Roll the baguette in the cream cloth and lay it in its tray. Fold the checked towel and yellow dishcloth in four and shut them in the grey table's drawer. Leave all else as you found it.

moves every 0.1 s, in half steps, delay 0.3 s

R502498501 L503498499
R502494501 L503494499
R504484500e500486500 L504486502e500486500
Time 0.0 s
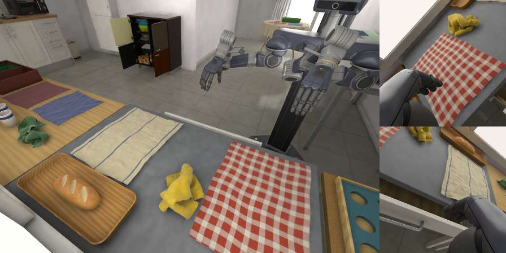C540 R532604460500600500433500426096t515488623i521606624m504606625r487607622l472604602e558602540 L604586385500600500567500575096t515512623i521394624m504394625r487393622l472396602e632584460

R504470500e500472500 L504472502e500472500
R504456502e499460497 L504458500e499462497
R502448501e497454497 L504448500e500454496
R503452499e497456497 L503452499e499456497
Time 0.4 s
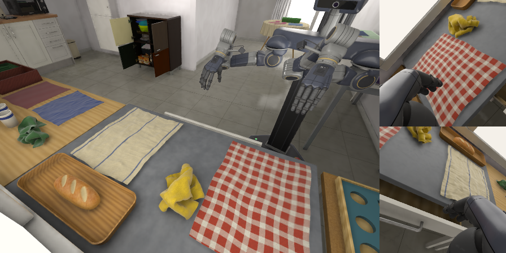C540 R532602460500600500433500426096t515488623i521606624m504606625r487607622l472604602e558600540 L604584385500600500567500575096t515512623i521394624m504394625r487393622l472396602e632582460

R503462499e499464497 L502462501e501464498
R503466499e501468498 L502466501e500468500
R502460501e501462498 L502460501e500462500
R504454502e500456500 L504456500e500456500
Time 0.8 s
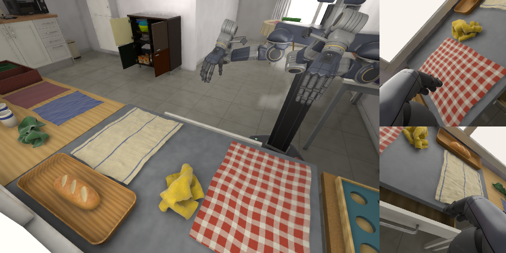C540 R532592460500600500433500426096t515488623i521606624m504606625r487607622l472604602e558591539 L604574385500600500567500575096t515512623i521394624m504394625r487393622l472396602e632573460

R504456500e500458500 L504458500e500458500
R503458499e500460500 L504458500e500460500
R503460499e500462500 L502460501e501462498
R502462501e500464500 L502462501e500464500
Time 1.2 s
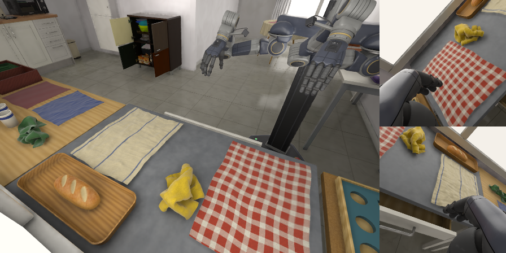C540 R532583460500600500433500426096t515488623i521606624m504606625r487607622l472604602e558582539 L604565385500600500567500575096t515512623i521394624m504394625r487393622l472396602e632564460

R504462502e500464500 L504462500e500464500
R504466502e502468501 L504468500e500468500
R504478500e504478502 L504480500e499478502
hold
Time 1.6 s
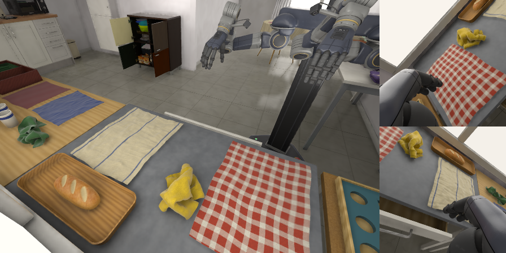C540 R532575460500600500433500426096t515488623i521606624m504606625r487607622l472604602e558574539 L604557385500600500567500575096t515512623i521394624m504394625r487393622l472396602e632556460

hold
R502498501
hold
hold
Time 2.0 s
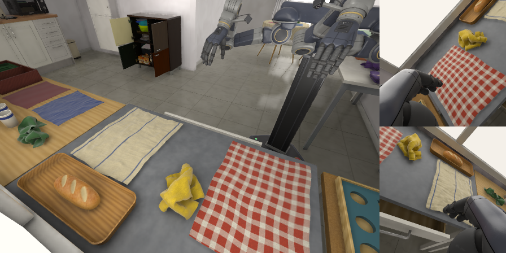C540 R533572460500600500433500426096t515488623i521606624m504606625r487607622l472604602e558569540 L605553385500600500567500575096t515512623i521394624m504394625r487393622l472396602e632551460

B501499500
B503496501
L502498501 B507491503
B511485504
B515480505
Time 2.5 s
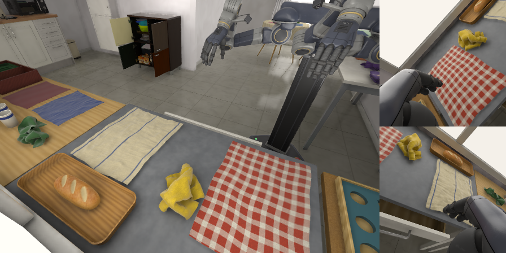C540 R532571460500600500433500426096t515488623i521606624m504606625r487607622l472604602e558569540 L604553385500600500567500575096t515512623i521394624m504394625r487393622l472396602e632551460

B520475507
B524470509
B527465510
B529462511
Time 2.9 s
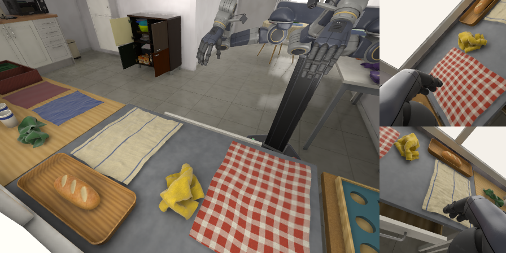C540 R526571459500600500434500425096t515488623i521606624m504606625r487607622l472604602e550569539 L598553385500600500566500575096t515512623i521394624m504394625r487393622l472396602e625551460

B533458512
B536454513
B538451513
B540449514
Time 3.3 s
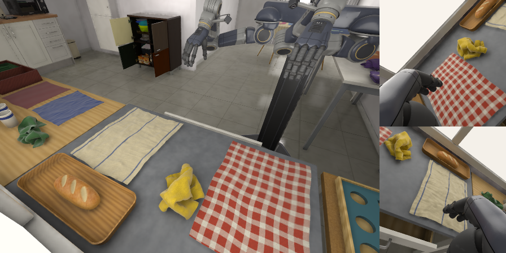C540 R508571455500600500436500423096t515488623i521606624m504606625r487607622l472604602e530569536 L583553384500600500564500577096t515512623i521394624m504394625r487393622l472396602e607551460

B542447515
B543445516
B543444516
B544444516
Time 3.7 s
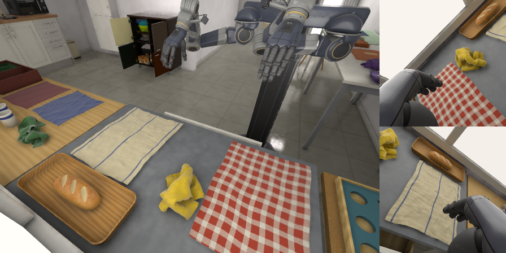C540 R482571450500600500440500420096t515488623i521606624m504606625r487607622l472604602e502569532 L560553382500600500560500580096t515512623i521394624m504394625r487393622l472396602e582551458

B544444516
B544444516
B543444516
B542446515
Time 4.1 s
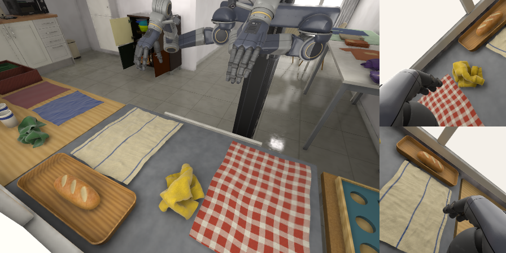C540 R454571442500600500444500417096t515488623i521606624m504606625r487607622l472604602e469569525 L535553378500600500556500583096t515512623i521394624m504394625r487393622l472396602e553551455

B541448514
B539451514
B536454513
B534457512
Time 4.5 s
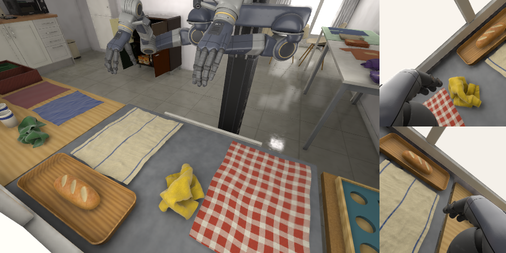C540 R425571433500600500448500415096t515488623i521606624m504606625r487607622l472604602e437569516 L510553373500600500552500585096t515512623i521394624m504394625r487393622l472396602e524551451

B531461511
B527465510
B524469509
B520473508
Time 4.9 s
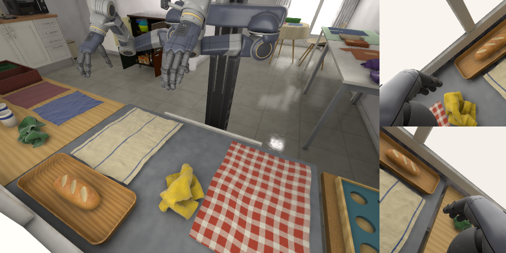C540 R402571424500600500451500413096t515488623i521606624m504606625r487607622l472604602e410569508 L489553367500600500549500587096t515512623i521394624m504394625r487393622l472396602e499551446

B516479506
B512484504
B509489503
B504494502
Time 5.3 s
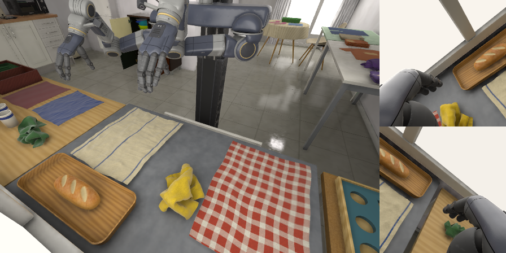C540 R386571418500600500454500411096t515488623i521606624m504606625r487607622l472604602e392568502 L474553363500600500546500589096t515512623i521394624m504394625r487393622l472396602e483551443

hold
hold
hold
hold
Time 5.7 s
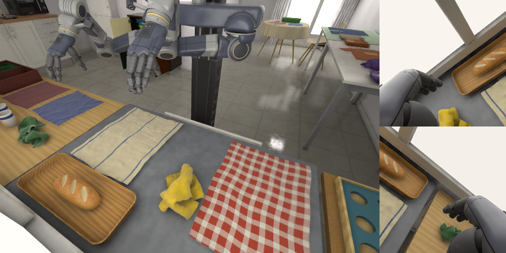C540 R380571415500600500454500411096t515488623i521606624m504606625r487607622l472604602e386568499 L469553361500600500545500589096t515512623i521394624m504394625r487393622l472396602e477551441

hold
hold
hold
hold
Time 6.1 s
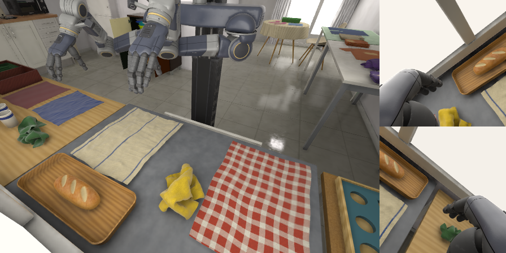C540 R381571416500600500454500411096t515488623i521606624m504606625r487607622l472604602e386569499 L470553362500600500545500589096t515512623i521394624m504394625r487393622l472396602e477551441

hold
L503496497499500502500
L504488491496498505500e500502489
L507478484490494507500e501510478
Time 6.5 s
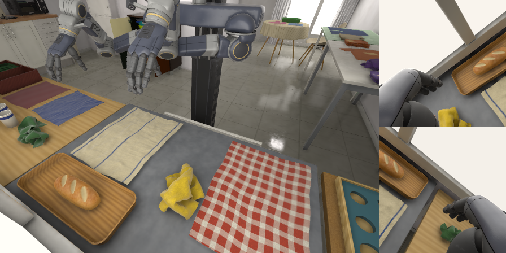C540 R381571416500600500454500411096t515488623i521606624m504606625r487607622l472604602e386569499 L470553362500600500545500589096t515512623i521394624m504394625r487393622l472396602e477551441

L512468474487490509500e502512472
L512456468483490512500e505516460
L514446465480490515500e508518449
L515440461476488515500e511522441
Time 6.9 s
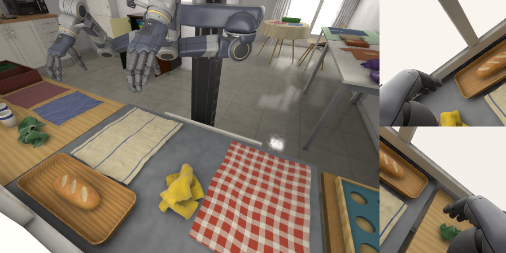C540 R381571416500600500454500411096t515488623i521606624m504606625r487607622l472604602e386569499 L470551359498600497544504590096t515512623i521394624m504394625r487393622l472396602e477552439

L517434462472488518500e515524437
L514428465470490517500e521528430
L510426467467492516500e527526426
L505430474467496514500e534530425
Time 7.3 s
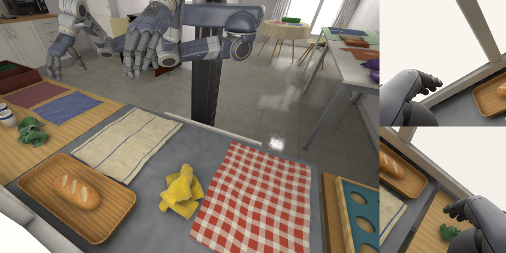C540 R381571415500600500454500411096t515488623i521606624m504606625r487607622l472604602e386569499 L472539351488598481535522591096t515512623i521394624m504394625r487393622l472396602e479555429

L500438480469500510500e546534418
L491452487471502507500e552534420
L482470492472506503500e560536422
L474488495477510498500e567534425
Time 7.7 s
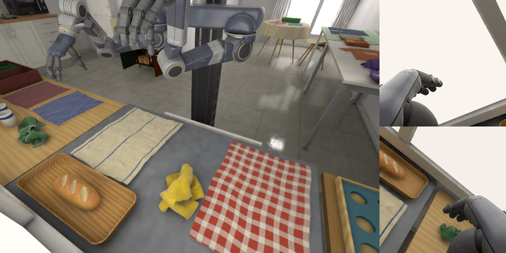C540 R381571416500600500454500411096t515488623i521606624m504606625r487607622l472604602e386569499 L473523343479588458525547585096t515512623i521394624m504394625r487393622l472396602e484561413

L469510495485514495500e577532427
L465536495491514491500e582532434
L465564495499516487500e585532442
L469588495507516485500e588530450
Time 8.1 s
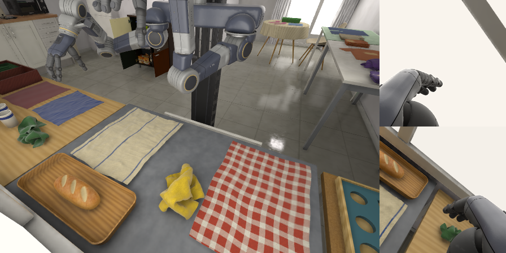C540 R381571416500600500454500411096t515488623i521606624m504606625r487607622l472604602e386569499 L468516340476578441528563572096t515512623i521394624m504394625r487393622l472396602e497568395

L478606495514514484500e589528459
L489622495521512483500e589526468
L499632497525510483500e586524475
L511638500530508483500e583522482
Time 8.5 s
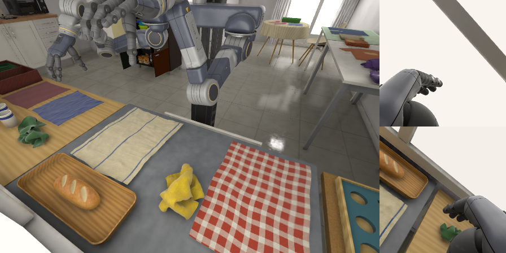C540 R381571416500600500454500411096t515488623i521606624m504606625r487607622l472604602e386569499 L460529338477579443542561567096t515512623i521394624m504394625r487393622l472396602e515575382

L521636507533504484500e577518489
L528630511534502487500e571516495
L533620515534500489500e563516498
L536606518531498490500e555512501
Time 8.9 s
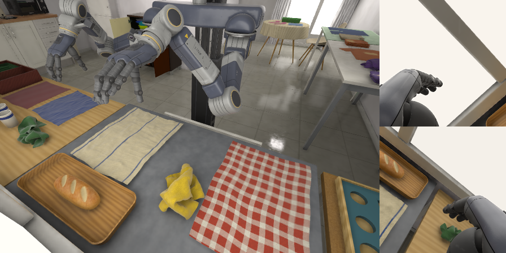C540 R381571416500600500454500411096t515488623i521606624m504606625r487607622l472604602e386569499 L459558338485590459554542573096t515512623i521394624m504394625r487393622l472396602e534580377

R502498501 L535592520528498491500e545510503
L530576520526496492500e538508504
L525560518520496494500e527504503
L520540514515498496500e521502503
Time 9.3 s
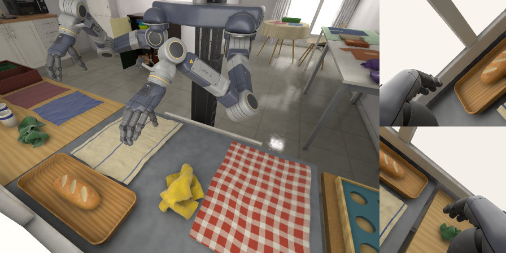C540 R381571416500600500454500411096t515488623i521606624m504606625r487607622l472604602e386569499 L466586342494598483556517581096t515512623i521394624m504394625r487393622l472396602e549584376

L513524510508498497500e513502501
L506510505
L504500502500500500500
hold
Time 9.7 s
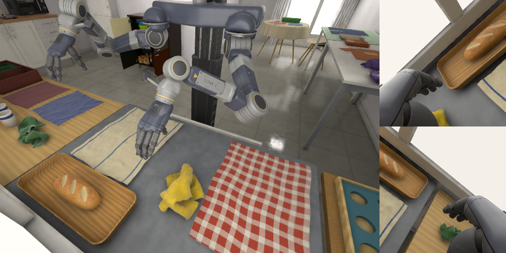C540 R381571415500600500454500411096t515488623i521606624m504606625r487607622l472604602e386569500 L471600346499600498555502583096t515512623i521394624m504394625r487393622l472396602e556585377

hold
hold
hold
hold
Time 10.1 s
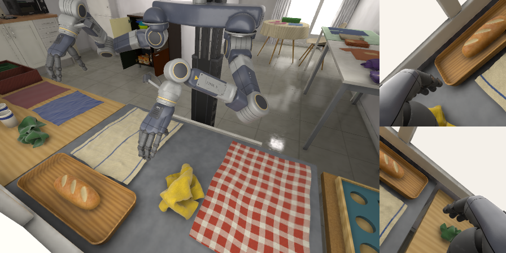C540 R381571415500600500454500411096t515488623i521606624m504606625r487607622l472604602e386569499 L472601347500600500555500584096t515512623i521394624m504394625r487393622l472396602e557586377

L504498502
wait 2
R507504490t500501501i500499501m500498500r500498500l500499501 L512502508502502501500t500499500i500501500m500502500r500502500l500501501
R512512473497500501500t500505501i500495501m500495500r500495500l500497502 L521508512502504501500t500490501i500510501m500510500r500510500l500507504
R518524451t500504501 L527510512500504500500t500489501i500513501m500512500r500512500l500508504
R524534432497500503500t500504501i500496501m500495500r500495500 L527510512500504500500t500485501i500514501m500512500r500512500l500508504
R526540419497500503500t500507501i500497500m500499500l500498501 L520506509t500487500i500512500m500512500r500512500l501509504
R528542414495500502500t500502500i500499500m500498500 L508502506500502500500t500487500i500512500m500512500r500512500l501507503
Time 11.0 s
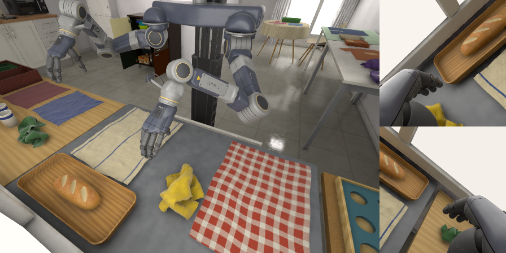C540 R382573413500600499454500411096t515490623i521603625m504604625r488604622l472603603e386569498 L474602348500600500556500583096t515509624i521398625m504397625r488396622l472398603e559587378

R529544412494500504500e508512444 L503500503t500488500i500510500m500512500r500512500l501510502
R528544414494500504500 Lt500499500i500501500m500504500r500506500l500508501
R528542414494502504500 Lt500491500i500503500m500501500r500505500l500508500
R531542413494502504500 Lt500499500i500503500m500503500r500503500l499501500
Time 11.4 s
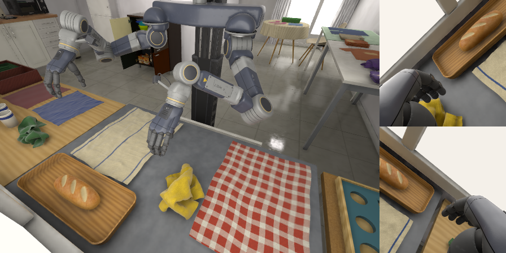C540 R386581396499600497454497411088t515496625i521599625m504601625r488600622l472600605e387572486 L478603350500600500558500582063t515492624i521415626m504413625r488413622l473409608e562589380

R531542413494500504500 Lt500497500i500505500m500505500r500504500l500503500
R528542414495500502500e524506438 Lt500499500m500505500l500503500
R526544413495500502500e528506438 Lt500491499i500505500m500502500
R526542413494500504500e533506438 Lt501479496i500510498m500504499
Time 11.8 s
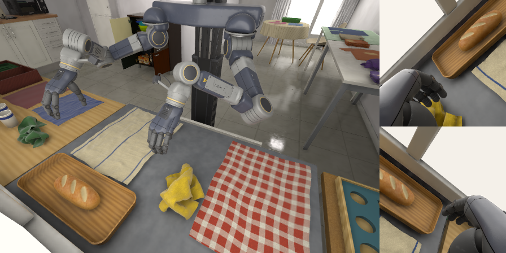C540 R392591376496600494454493412090t515495624i521600625m504599625r488600622l472600605e390575472 L478604350500600500558500582050t515484625i521420626m504418625r488421622l473418609e562590380

R528544414492500503500e535504437 Lt499500500i500500499m500501500
R528542414492500503500 Lt500506501i500497500
R526542413
R526542413495502502500
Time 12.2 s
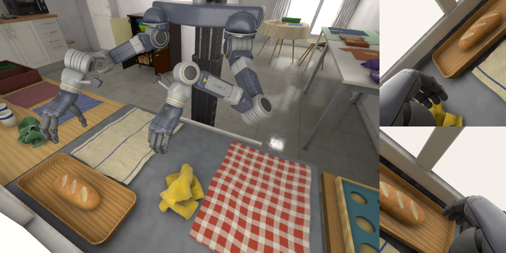C540 R398601356495599490454489412090t515494624i521600625m504599625r488600622l472600605e396576458 L478603350500600500558500582036t515476624i521427625m504423625r488423622l473421609e562590380

R526538418494502504500 Lt500502500
R522534427
R516524446496500500500
R510516467
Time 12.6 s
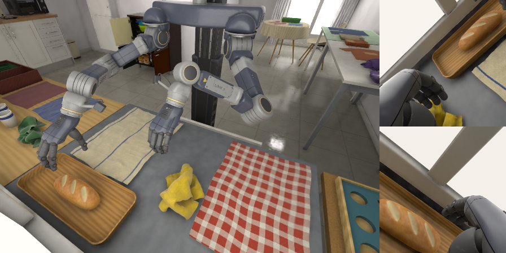C540 R403611336493599487454485412090t515494624i521600625m504599625r488600622l472600605e406576444 L478603350500600500558500582042t515482625i521424625m504424625r488423622l473421609e562590380

R504506486
hold
hold
hold
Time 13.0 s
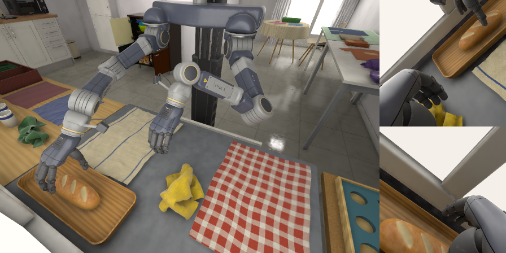C540 R407617324492599485455483412090t515494624i521600625m504599625r488600622l472600605e416574434 L478604350500600500558500582044t515483624i521424625m504424625r488423622l473421609e562590380

hold
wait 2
R500496504
hold
hold
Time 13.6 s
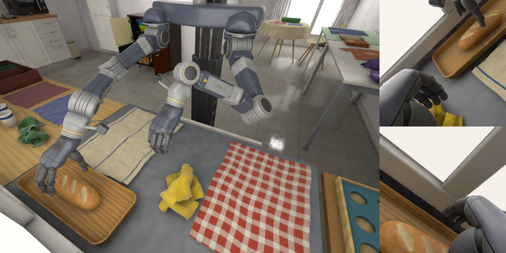C540 R407618323492598485454483413090t515494624i521600625m504599625r488600622l472600605e417574433 L478604350500600500558500582044t515483624i521424625m504424625r488423622l473421609e562590380

hold
R501510503
R499522502
R498538504
R498548504
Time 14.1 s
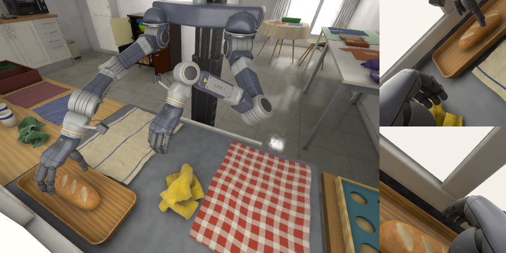C540 R407617323492598485454483413090t515494624i521600625m504599625r488600622l472600605e416574434 L478604350500600500558500582044t515483624i521424625m504424625r488423622l473421609e562590380

R501550503e513510495
R501542503
R501530503499500502500
R501518503
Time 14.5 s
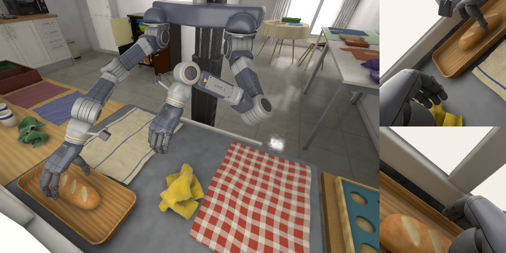C540 R407625323492599485454483413090t515494624i521600625m504599625r488600622l472600605e418577434 L478604350500600500558500582044t515483624i521424625m504424625r488423622l473421609e562590380

R500508504
hold
hold
hold
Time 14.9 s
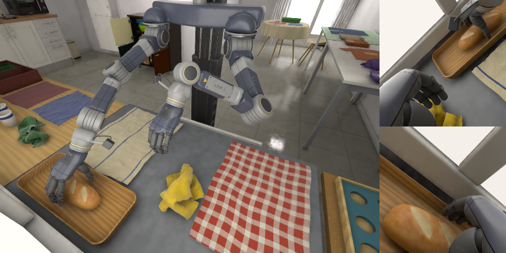C540 R407633323491598485454482413090t515494624i521600625m504599625r488600622l472600605e420579433 L478604350500600500558500582044t515483624i521424625m504424625r488423622l473421609e562590380

Rt500506500i500495500m500495500r500495500l500499501
hold
Rt500506500i500495500m500495500r500495500l500498501
Rt500506500i500495500m500495500r500495500l500496502
Rt500506500i500495500m500495500r500495500l500495502
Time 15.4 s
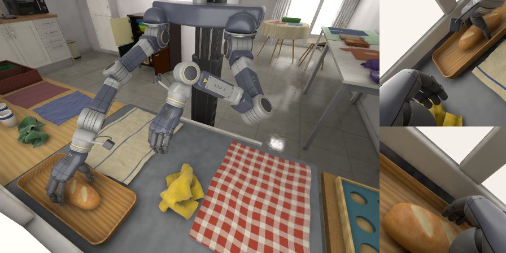C540 R407633323491598485454482413085t515497624i521597625m504597625r488597622l472600605e420579433 L478604350500600500558500582044t515483624i521424625m504424625r488423622l473421609e562590380

Rt500506500i500495500m500495500r500495500l500495502
Rt500505500i500495500m500495500r500495500
Rt500505500i500495500m500495500r500495500l500493501
Rt500505500i500495500m500495500r500495500l500492501
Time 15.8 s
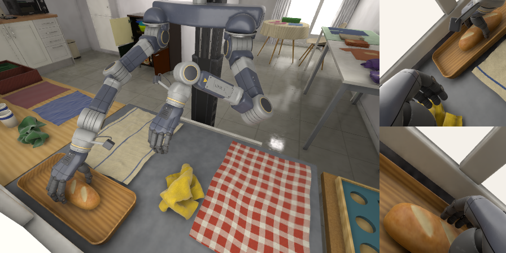C540 R407633323491598485454482413071t515505624i521590625m504591625r488591622l472594607e420579433 L478604350500600500558500582044t515483624i521424625m504424625r488423622l473421609e562590380

Rt500505500i500495500m500495500r500495500l500493501
Rt499500500i500495500m500499500r500495500l500494500
Rt500502500i500499500r500495500l500497500
Rt500507500i500498500m500499500r500499500
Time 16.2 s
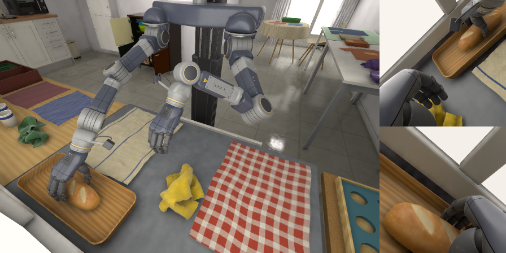C540 R407633323491598485454482413061t515509624i521585625m504586625r488585622l472585609e420579433 L478604350500600500558500582044t515483624i521424625m504424625r488423622l473421609e562590380

Rt500511500i500497500m500498500
hold
Ri500496500m500497500l500499500
Ri500495500
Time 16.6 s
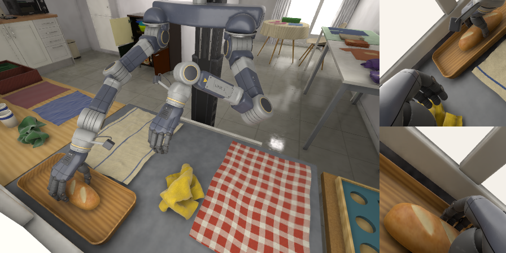C540 R407633323491598484454482413059t516510624i521583625m504585625r488583622l472581609e420579433 L478604350500600500558500582044t515483624i521424625m504424625r488423622l473421609e562590380

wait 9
R501496503
R501492503
R500478504
R501460507
R506450520
R515444540
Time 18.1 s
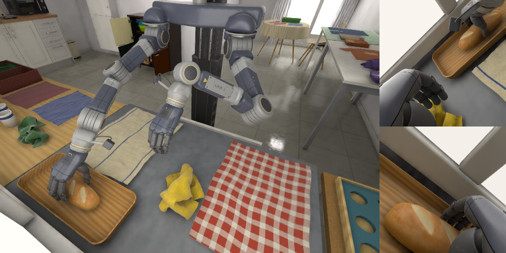C540 R407633323492598485454482413058t515511625i521583626m504584626r487584622l472581609e420579433 L478604350500600500558500582044t515483624i521424625m504424625r488423622l473421609e562590380

R522448563503500499500
R532462585e451516555
R537476598e454524563
R539486603e463528562
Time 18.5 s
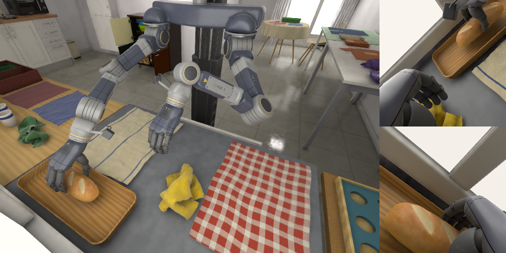C540 R408623327491598484454482413058t515511625i521583626m504584626r487584622l472581609e414578437 L478604350500600500558500582044t515483624i521424625m504424625r488423622l473421609e562590380

R541494604503500499500e472532562 L499500502
R541500604503500497500e479532561
R539506603e484532559
R539510603e489532559
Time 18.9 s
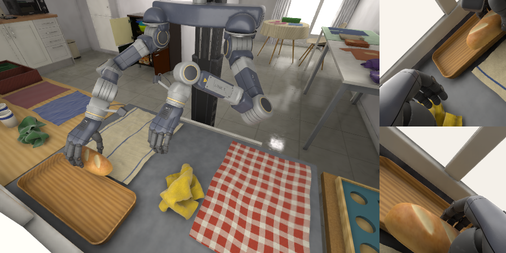C540 R416617347492598485454483413058t515511625i521583626m504584626r487584622l472581609e404583451 L478603350500600500558500582044t515483624i521424625m504424625r488423622l473421609e562590380

R539516603504500500500e495534559
R540522601e503536561
R537532593e507538562
R533544583503500499500e511538564
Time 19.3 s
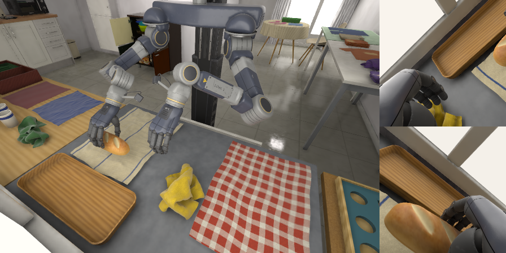C540 R424618369493599485454484413058t515511625i521583626m504584626r487584622l472581609e400591465 L478604350500600500558500582044t515483624i521424625m504424625r488423622l473421609e562590380

R526550564e514532557
R517548541e514524542
R509538519
R504524506
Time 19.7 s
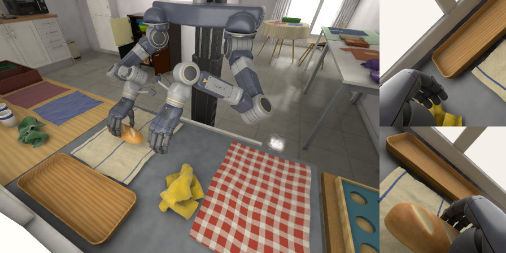C540 R432625389493599487454485413058t515511625i521583626m504584626r487584622l472581609e401599479 L478604350500600500558500582044t515483624i521424625m504424625r488423622l473421609e562590380

R501510503
R501502503
hold
hold
